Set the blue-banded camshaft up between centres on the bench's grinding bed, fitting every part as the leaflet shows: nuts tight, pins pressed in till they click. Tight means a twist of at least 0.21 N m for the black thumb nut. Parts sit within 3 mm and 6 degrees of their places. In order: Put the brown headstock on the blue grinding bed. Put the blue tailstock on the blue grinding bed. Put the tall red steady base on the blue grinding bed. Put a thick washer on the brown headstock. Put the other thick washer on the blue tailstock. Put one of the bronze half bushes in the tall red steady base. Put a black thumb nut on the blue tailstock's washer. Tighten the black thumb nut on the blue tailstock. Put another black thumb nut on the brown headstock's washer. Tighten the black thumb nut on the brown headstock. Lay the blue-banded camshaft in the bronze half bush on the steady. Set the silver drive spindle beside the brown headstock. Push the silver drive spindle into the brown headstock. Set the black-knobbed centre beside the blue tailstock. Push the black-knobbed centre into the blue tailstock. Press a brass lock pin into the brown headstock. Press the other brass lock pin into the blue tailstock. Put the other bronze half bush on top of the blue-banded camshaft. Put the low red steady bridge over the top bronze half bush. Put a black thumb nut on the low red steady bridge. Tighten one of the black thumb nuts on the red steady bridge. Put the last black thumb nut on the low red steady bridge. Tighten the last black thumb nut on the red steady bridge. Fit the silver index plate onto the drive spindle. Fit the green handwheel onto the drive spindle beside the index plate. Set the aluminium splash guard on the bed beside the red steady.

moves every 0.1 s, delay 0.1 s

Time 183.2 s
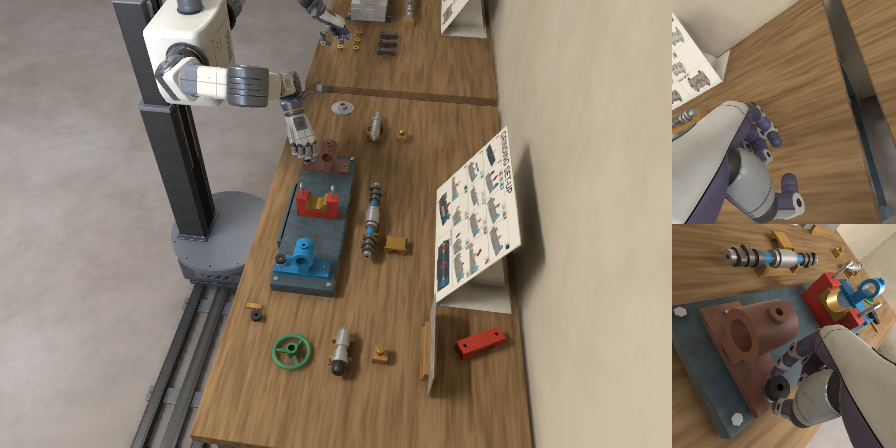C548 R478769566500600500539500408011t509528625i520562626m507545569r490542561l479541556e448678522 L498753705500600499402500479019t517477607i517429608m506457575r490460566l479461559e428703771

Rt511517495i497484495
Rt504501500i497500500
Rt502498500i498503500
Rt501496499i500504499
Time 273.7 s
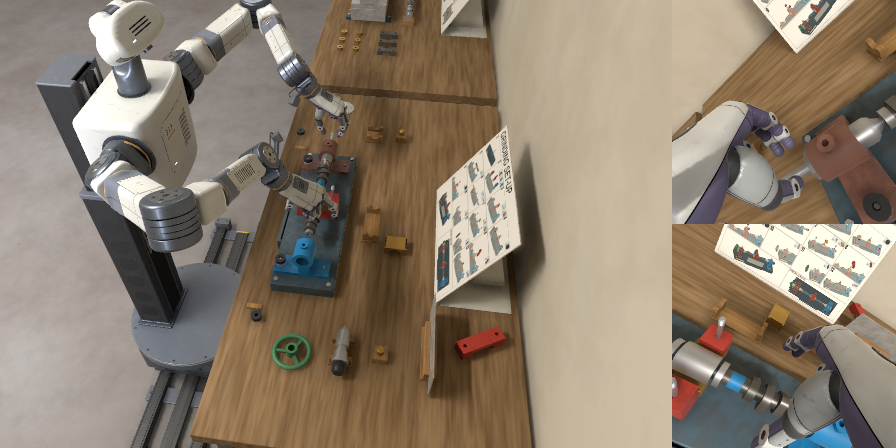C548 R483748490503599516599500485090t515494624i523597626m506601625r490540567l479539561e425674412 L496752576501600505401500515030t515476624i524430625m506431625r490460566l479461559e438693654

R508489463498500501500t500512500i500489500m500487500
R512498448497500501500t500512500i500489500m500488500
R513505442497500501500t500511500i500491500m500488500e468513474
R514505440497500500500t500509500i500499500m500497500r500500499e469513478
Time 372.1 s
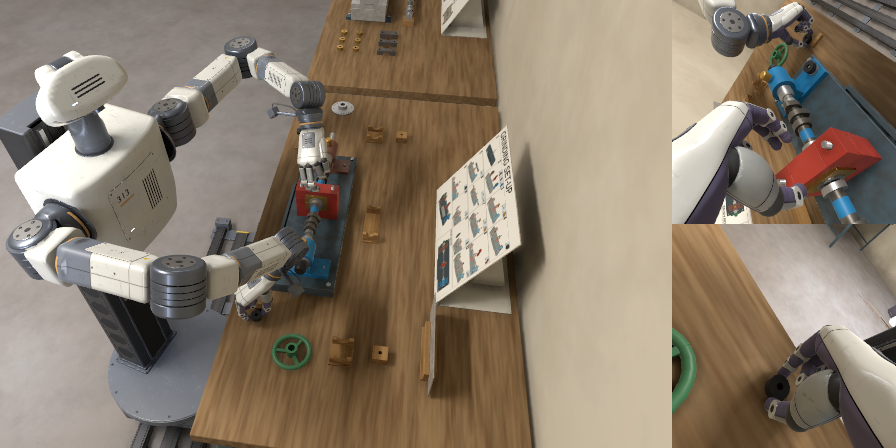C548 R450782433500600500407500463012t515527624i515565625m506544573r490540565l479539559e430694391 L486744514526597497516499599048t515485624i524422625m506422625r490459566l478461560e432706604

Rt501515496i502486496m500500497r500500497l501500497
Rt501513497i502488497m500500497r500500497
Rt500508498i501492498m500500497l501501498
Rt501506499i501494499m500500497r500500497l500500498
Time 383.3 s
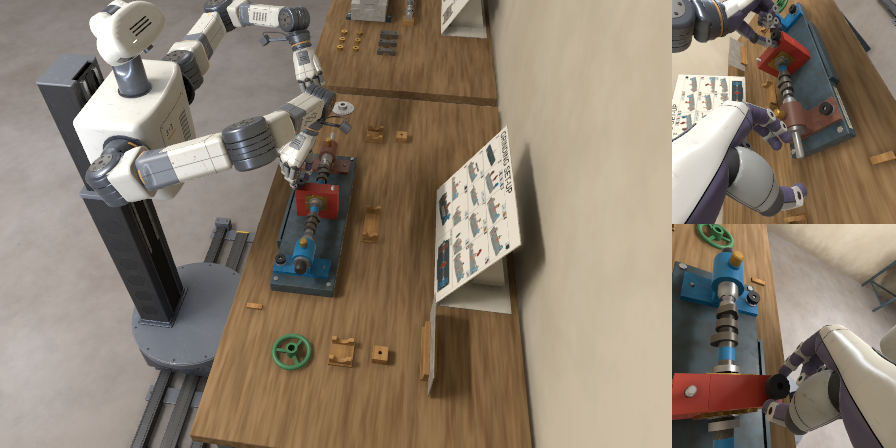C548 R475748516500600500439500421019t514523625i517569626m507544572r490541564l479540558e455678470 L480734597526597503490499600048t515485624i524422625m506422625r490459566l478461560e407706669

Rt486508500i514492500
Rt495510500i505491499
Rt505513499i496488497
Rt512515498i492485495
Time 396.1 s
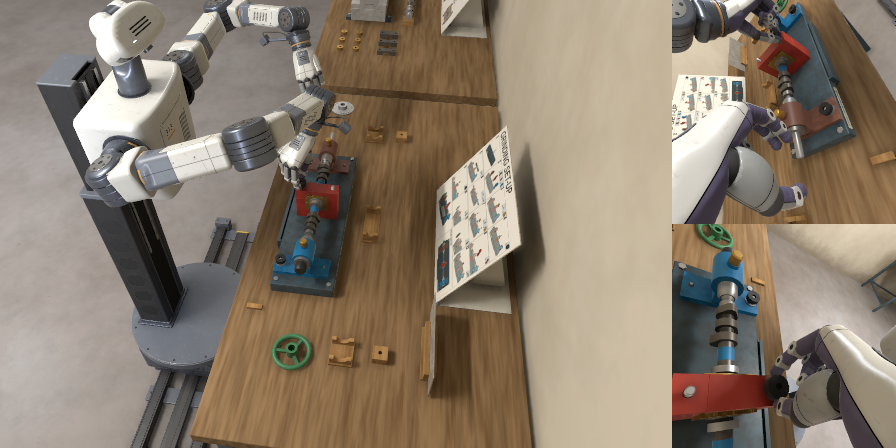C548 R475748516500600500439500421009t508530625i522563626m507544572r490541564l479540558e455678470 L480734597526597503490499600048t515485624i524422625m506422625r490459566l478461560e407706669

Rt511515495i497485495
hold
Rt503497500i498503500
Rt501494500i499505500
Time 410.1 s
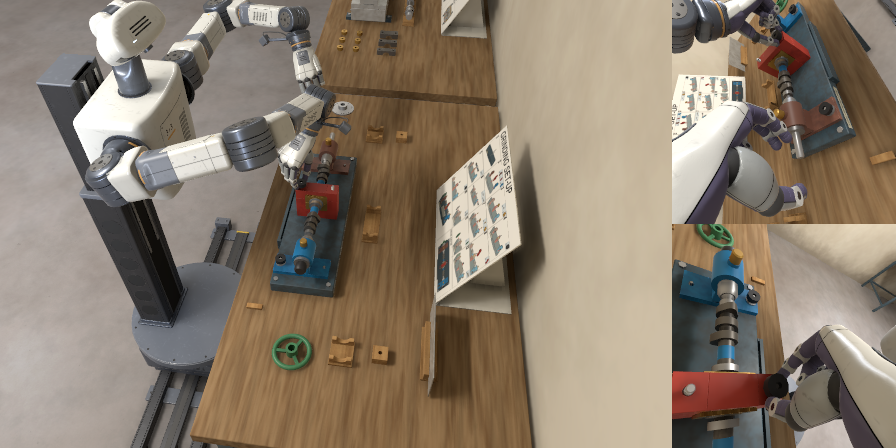C548 R475748517499600500439500421013t516527625i515565626m507544572r490541564l479540558e455678470 L480734597526597503490499600048t515485624i524422625m506422625r490459566l478461560e407706669

Rt499496500i501504500
Rt492498500i507502500
Rt486503500i514497500
Rt484508500i516493500
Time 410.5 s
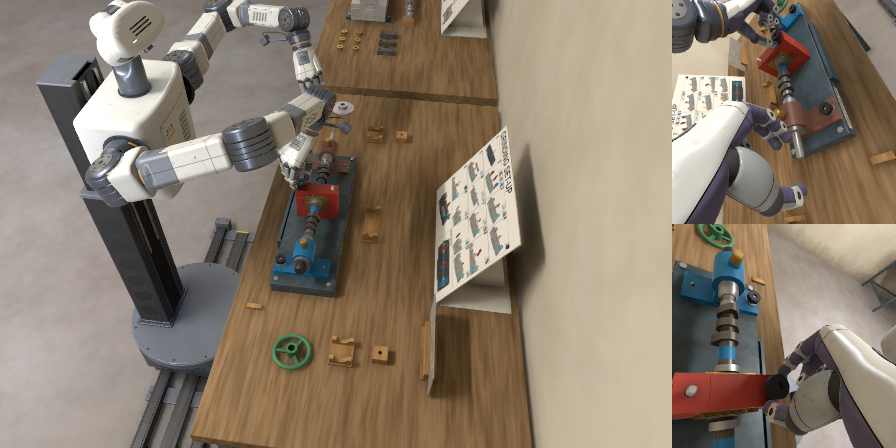C548 R475748517500600500439500421019t511523625i519569626m507544572r490541564l479540558e455678470 L480734597526597503490499600048t515485624i524422625m506422625r490459566l478461560e407706669

Rt489509500i510492500
Rt499511499i501490498
Rt509514499i494486497
Rt512515498i491484495
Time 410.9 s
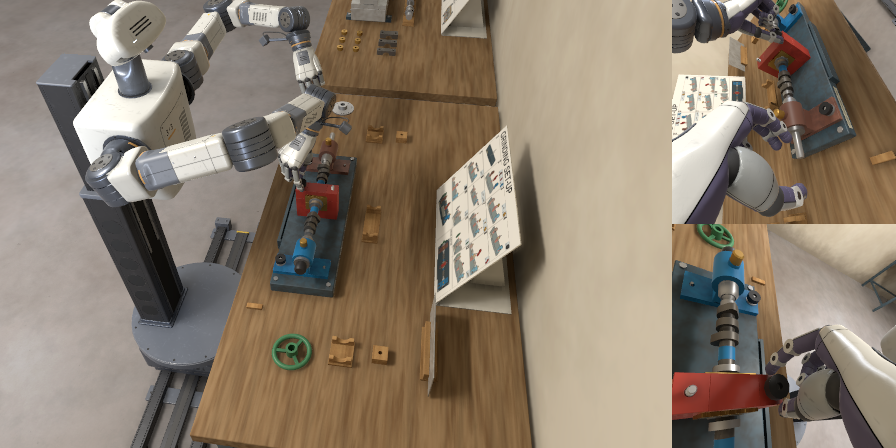C548 R475748516500600500439500421003t500534625i531560625m507544572r490541564l479540558e455678470 L480734597526597503490499600048t515485624i524422625m506422625r490459566l478461560e407706669

Rt512508499i492488496
Rt512507499
Rt513508498i493488495
Rt513509497
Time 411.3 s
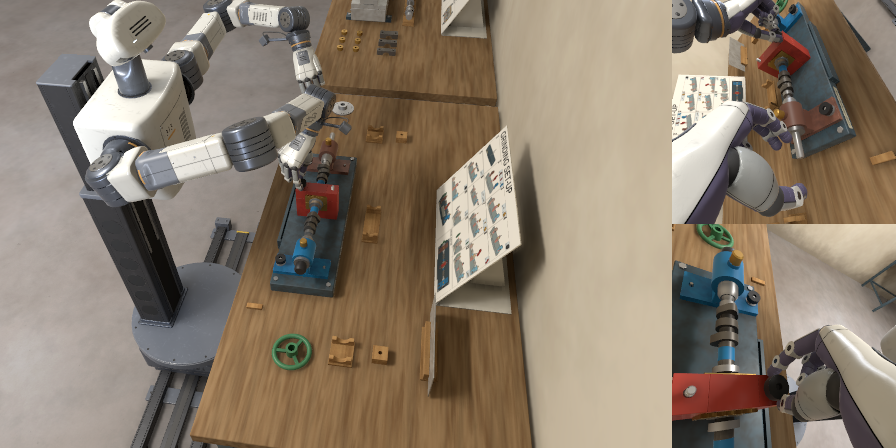C548 R475748516500600500439500421004t504533625i527561626m507544572r490541564l479540558e455678470 L480734597526597503490499600048t515485624i524422625m506422625r490459566l478461560e407706669

Rt513510496i493487494
Rt513511496i493487494
Rt513513496i494486495
Ri496485495
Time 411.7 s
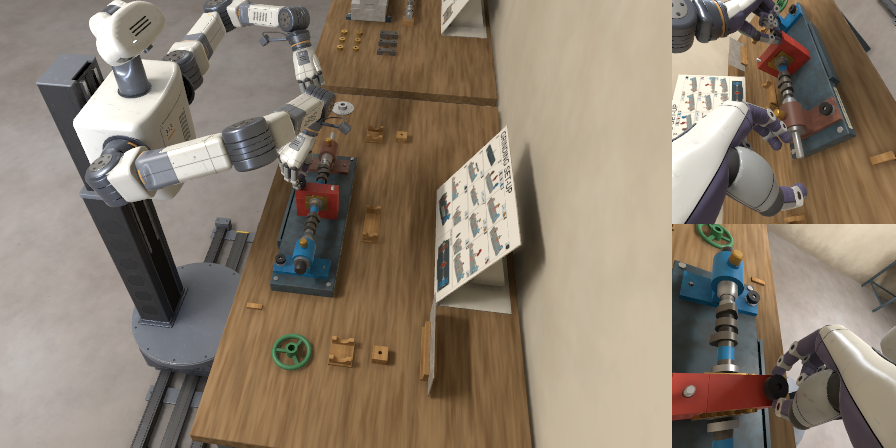C548 R475748516499600500439499421010t510529624i519563626m507544572r490541564l479540558e455678470 L480734597526597503490499600048t515485624i524422625m506422625r490459566l478461560e407706669

R501500500t510515495
Rt503498500i498502500
Rt501495500i499505500
Rt500494500
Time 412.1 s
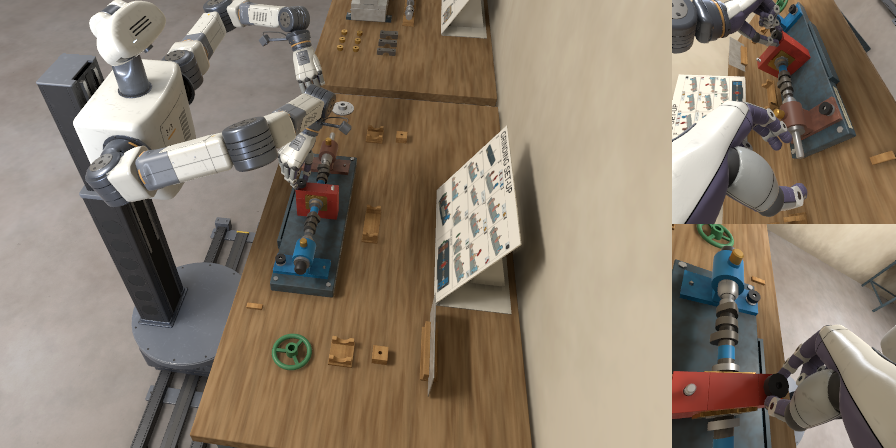C548 R475748517500600500439500421012t517528625i515564626m507544572r490541564l479540558e455678470 L480734597526597503490499600048t515485624i524422625m506422625r490459566l478461560e407706669

Rt495496500i505503500
Rt488501500i512499500
Rt483506500i516495500
Rt485508500i513493500
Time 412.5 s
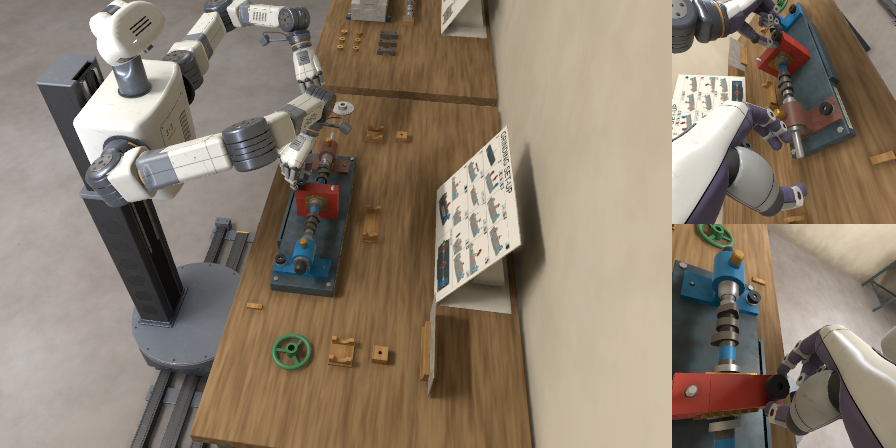C548 R475748516500600500439500421018t508524625i523568626m507544572r490541564l479540558e455678470 L480734597526597503490499600048t515485624i524422625m506422625r490459566l478461560e407706669

Rt495510499i505491499
Rt506513499i496487498
Rt512515498i491485496
Rt513508499
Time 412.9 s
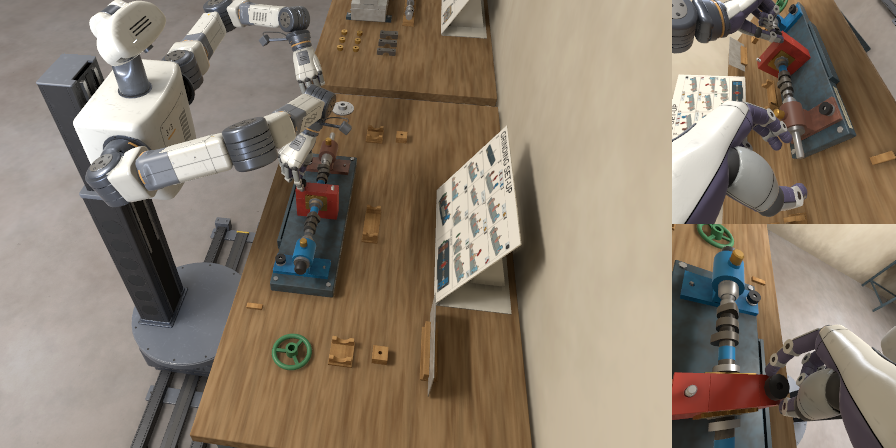C548 R475748516500600500439500421001t501535624i530558626m507544572r490541564l479540558e455678470 L480734597526597503490499600048t515485624i524422625m506422625r490459566l478461560e407706669

Ri494489496
Rt512508499i494489496
Rt512509498i493489495
Rt513510497i493489495
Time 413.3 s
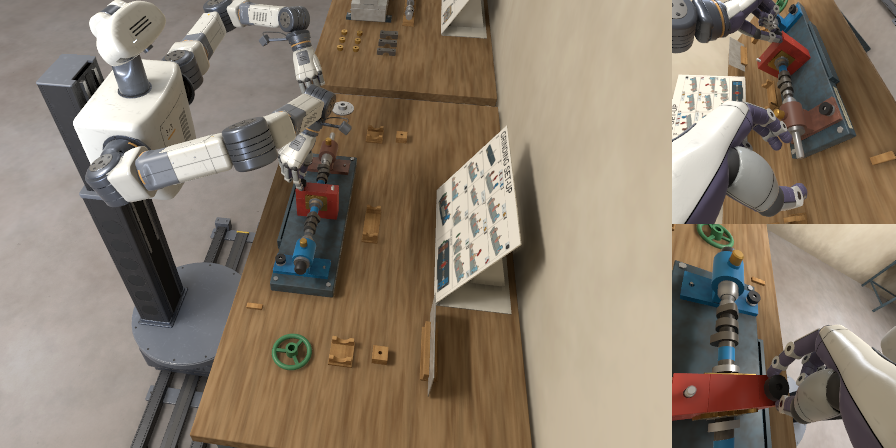C548 R475748516500600500439500421004t504533625i527560626m507544572r490541564l479540558e455678470 L480734597526597503490499600048t515485624i524422625m506422625r490459566l478461560e407706669

Rt513511496i493488495
Rt513513496i494487495
Rt512514495i495486495
hold
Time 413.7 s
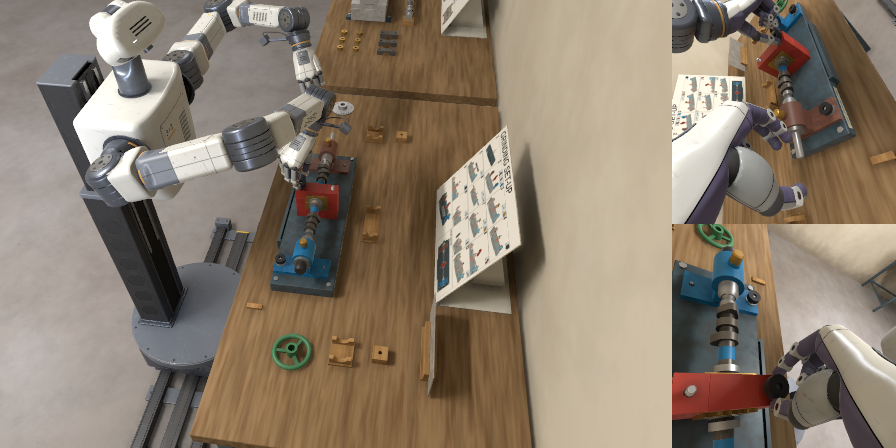C548 R475748516500600500439500421010t512528625i519563626m507544572r490541564l479540558e455678470 L480734597526597503490499600048t515485624i524422625m506422625r490459566l478461560e407706669

Rt504499500i497502500
Rt503497500i498505500
Rt502495500i498506500
Rt498496500i502504500
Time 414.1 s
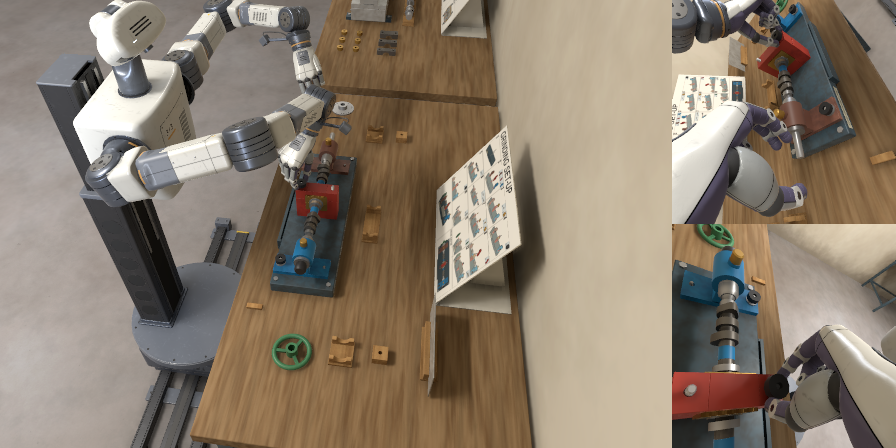C548 R475748517500600500439500421014t516526625i515565626m507544572r490541564l479540558e455678470 L480734597526597503490499600048t515485624i524422625m506422625r490459566l478461560e407706669

Rt490499500i508501500
Rt484504500i514496500
Rt484508500i515493500
Rt491509499i509492499
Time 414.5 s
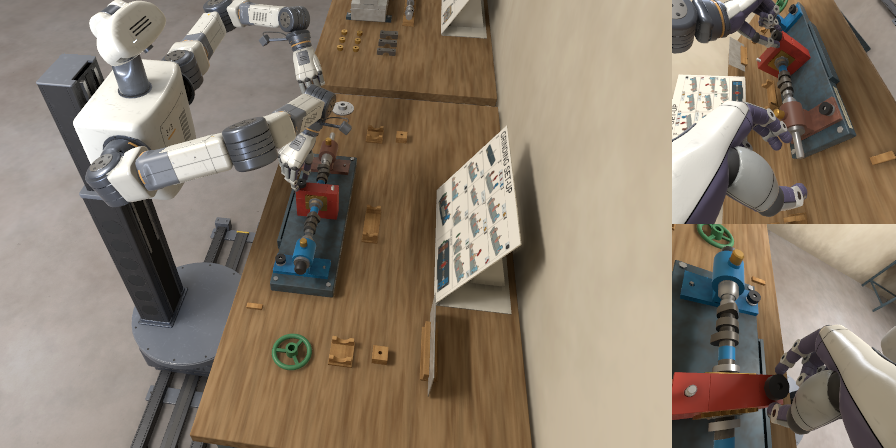C548 R475748517500600500439500421016t504525625i526567626m507544572r490541564l479540558e455678470 L480734597526597503490499600048t515485624i524422625m506422625r490459566l478461560e407706669

Rt502512499i500489498
Rt510515498i493486496
Rt512514498i492485496
Rt512508499i493489496
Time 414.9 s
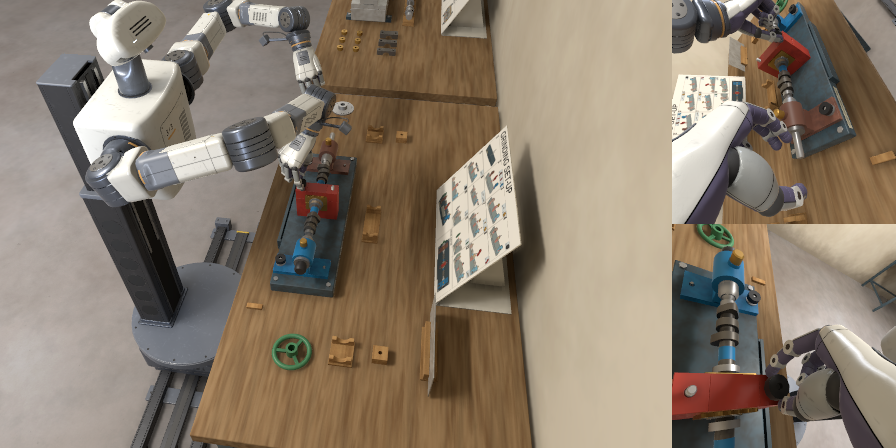C548 R475748516500600500439500421002t502535624i530558625m507544572r490541564l479540558e455678470 L480734597526597503490499600048t515485624i524422625m506422625r490459566l478461560e407706669

Rt512508499i493489496
Rt512508498i492489495
Rt513509497
Rt514511496i493488495
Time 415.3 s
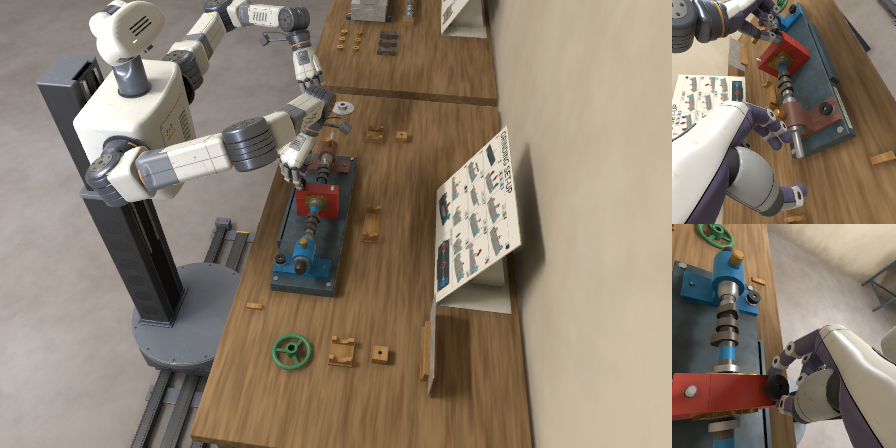C548 R475748516500600500439500421006t504532625i526560626m507544572r490541564l479540558e455678470 L480734597526597503490499600048t515485624i524422625m506422625r490459566l478461560e407706669

Rt514512496i494488495
Rt514514496i494487495
Ri496486495
hold
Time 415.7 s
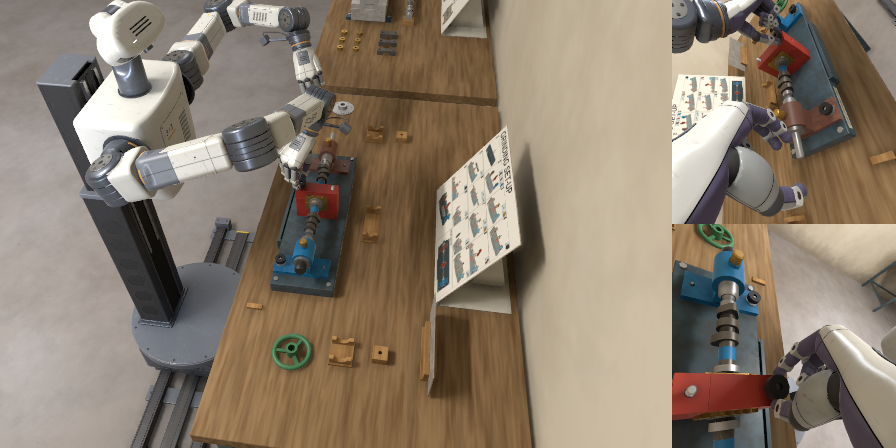C548 R475748516500600500439500421010t510528625i518563626m507544572r490541564l479540558e455678470 L480734597526597503490499600048t515485624i524422625m506422625r490459566l478461560e407706669

Rt507497500i497504500
Rt507495500i498506500
Rt505495500i499506500
Rt494497500i505503500
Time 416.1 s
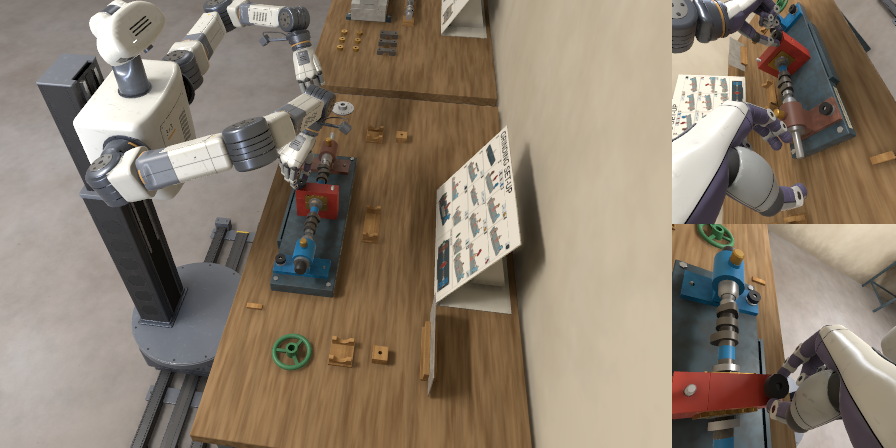C548 R475748517500600500439500421016t516525625i515567626m507544572r490541564l479540558e455678470 L480734597526597503490499600048t515485624i524422625m506422625r490459566l478461560e407706669

Rt486502500i512498500
Rt483507500i516494500
Rt488509500i512492500
Rt497510500i503491499
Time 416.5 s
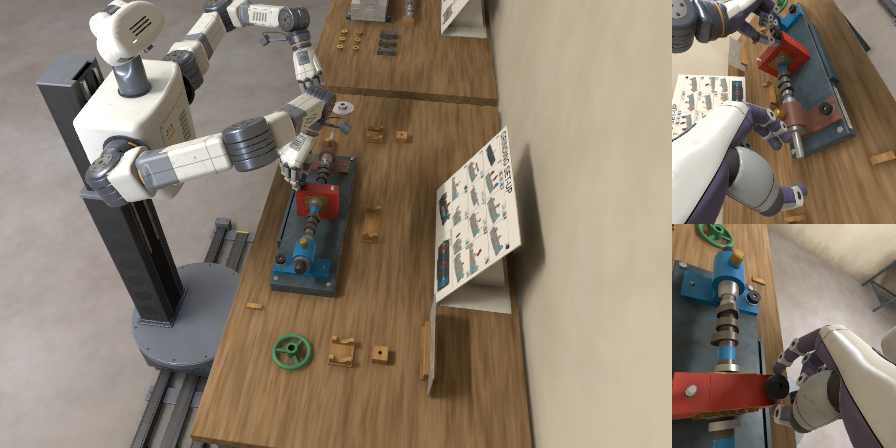C548 R475748517500600500439500421013t501527625i529565626m507544572r490541564l479540558e455678470 L480734597526597503490499600048t515485624i524422625m506422625r490459566l478461560e407706669

Rt507513499i495487497
Rt512515498i492485496
Rt512508499i493488496
Rt512507499i493489496
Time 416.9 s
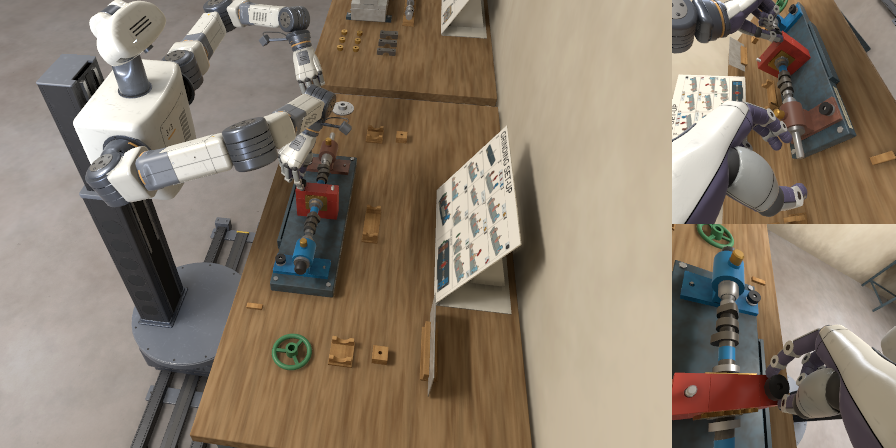C548 R475748516500600500439500421001t502535625i530558626m507544572r490541564l479540558e455678470 L480734597526597503490499600048t515485624i524422625m506422625r490459566l478461560e407706669

Rt512508498
Rt513509497i493489495
Rt514509497i492489495
Rt515510497i492489495
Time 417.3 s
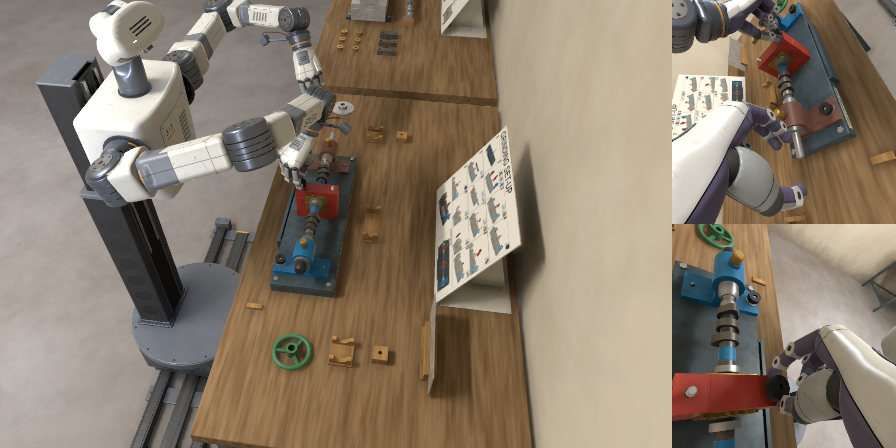C548 R475749516500600500439500421004t503533624i526560626m507544572r490541564l479540558e455678470 L480734597526597504490499600048t515485624i524422625m506422625r490459566l478461560e407706669

Rt516511496i493488495
Rt516513496
Rt516514496
Rt511512497i499488496
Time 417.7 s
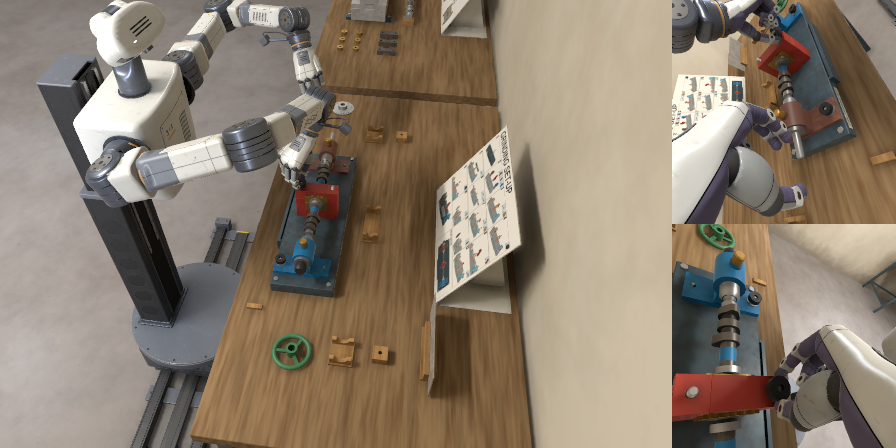C548 R475749516500600500439499421009t506530623i518562626m507544572r490541564l479540558e455678470 L480734597526597504490499600048t515485624i524422625m506422625r490459566l478461560e407706669

Rt511504499i498496498
Rt511495501i497505500
Rt511493501i498506500
Ri499505500
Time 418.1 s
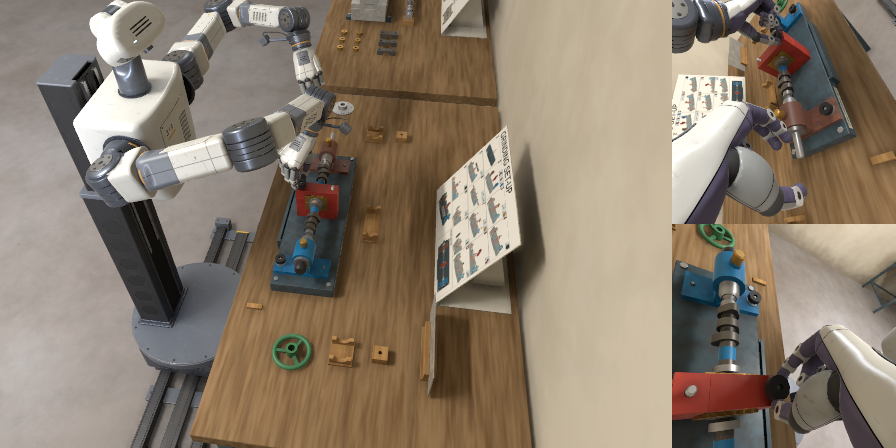C548 R475748517500600500439500421014t514526624i515565625m507544572r490541564l479540558e455678470 L480734597526597503490499599048t515485624i524422625m506422625r490459566l478461560e407706669

Rt501497500
Rt498499500i500501500
hold
Rt500501500
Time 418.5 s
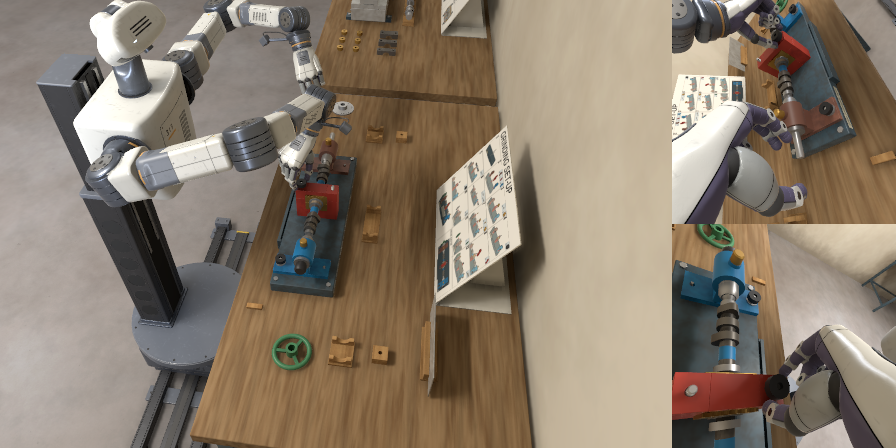C548 R475748516500600500439500421020t516522624i515569625m507544572r490541564l479540558e455678470 L480734597526597503490499600048t515485624i524422625m506422625r490459566l478461560e407706669

Rt500501500i500501500m500500502r500499501l500500501
Rl500500502
Rt499500500r500500502
R501500499m500499501r500500501
R502500499500501500500
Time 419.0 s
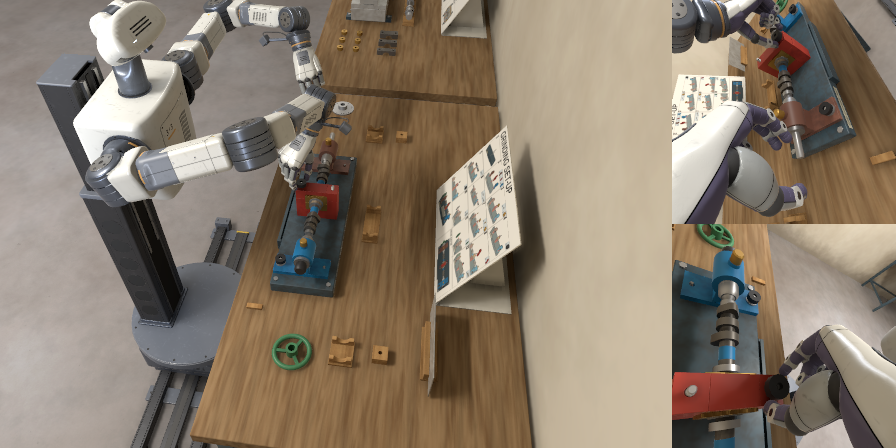C548 R475748516500600500439500421019t515523624i515570626m507544574r490540566l479539560e455678470 L480734597526597503490499600048t515485624i524422625m506422625r490459566l478461560e407706669

hold
hold
hold
Rt500505500i500495500
hold
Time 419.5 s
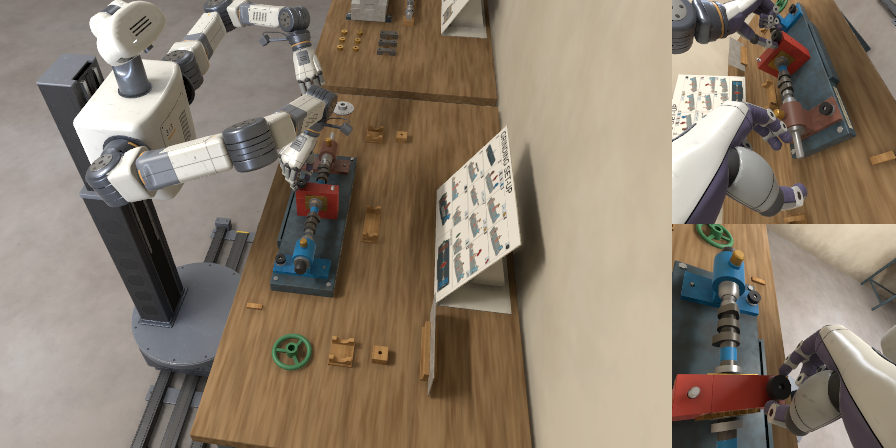C548 R476748516500600500438500422019t515523624i515570626m507543574r490540566l479539560e455679470 L480734597526597503490499600048t515485624i524422625m506422625r490459566l478461560e407706669

Rt500505500i500494500
Rt500499500i500494500
Rt501514496i502485495m500500499r500500499l500500499
Rt503529489i505472488m500500497r500500497l500500497
R500500500t505540482i508463480
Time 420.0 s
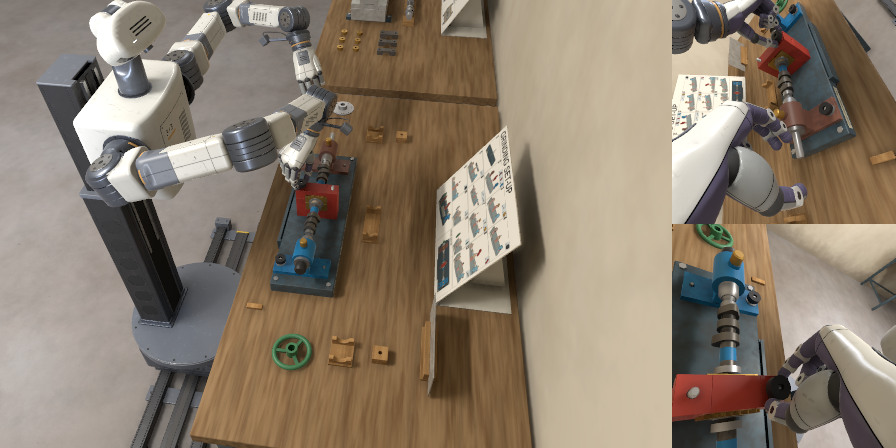C548 R475748516500600500438500421012t515527624i515564625m507543574r490540566l479539559e455679470 L480734597526597503490499600048t515485624i524422625m506422625r490459566l478461560e407706669

Ri507464481m500500497r500500497
Ri507463481m500500497r500500497l501501498
Rt503538482m500500497l501501498
Rm500500497r500500497l501501498
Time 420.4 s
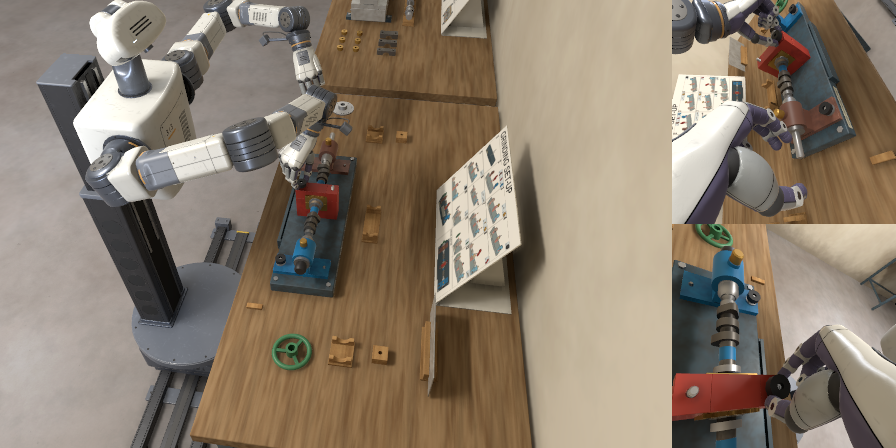C548 R475749516500600500438500422010t517528624i515564625m507544570r490540562l479540556e455679470 L480734597526597503490499600048t515485624i524422625m506422625r490459566l478461560e407706669

Rm500500497r500500497l500500498
R500499499500504500500
R500499499500511500500m500500497r500501497l500500498
R500499499500517500500
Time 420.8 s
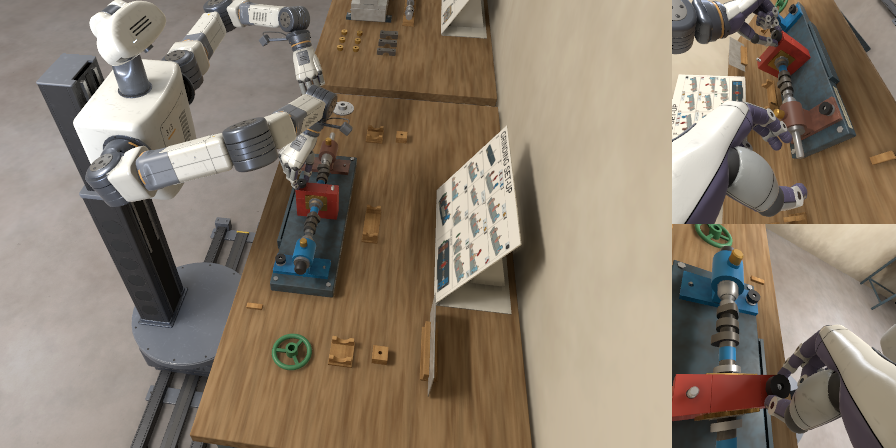C548 R475748516500600500435500424010t516529624i515564625m507544566r491540559l479540554e455679469 L480734597526597503490499600048t515485624i524422625m506422625r490459566l478461560e407706669

R500499500500520500500m500500497l500501498
R500499500500520500500
R499499500500519500500m500501498r499501499
R499499501500517500500
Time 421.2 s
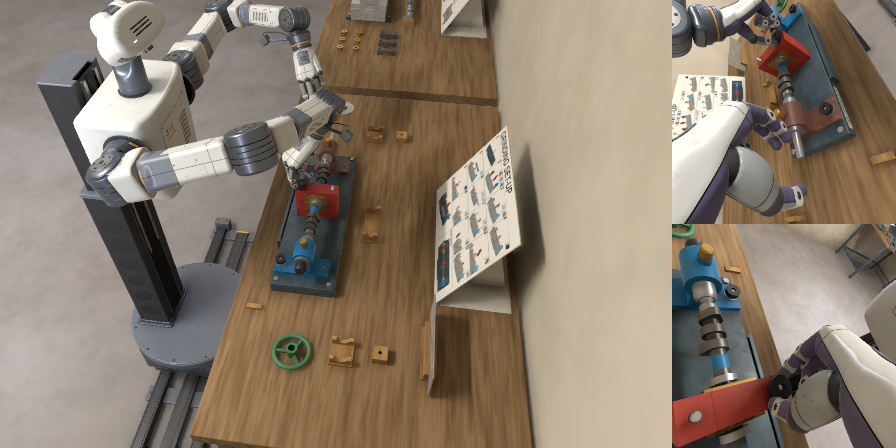C548 R476749516500600500418500443009t511529623i516563625m507544563r491541557l478541552e455680467 L481734597526597503490499600048t515485624i524422625m506422625r490459566l478461560e407706669

R499499501501515500500
R499499501501513500500t512537483r500502499
R499499502501511500500
R499499502500510500500t515538482i506465481
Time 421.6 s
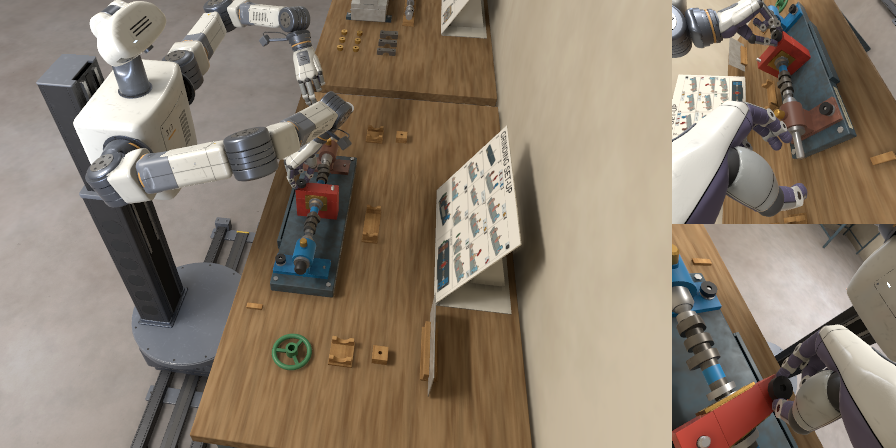C548 R476749516499600500408499460009t508529623i517562625m507545562r490543556l478541551e455681465 L481734597526597504490499600048t515485624i524422625m506422625r490459566l478461560e407706669

R500499502500510500500
R500499502500509500500e499498497
R500499502501509500500
R500499502501510499500t518538482
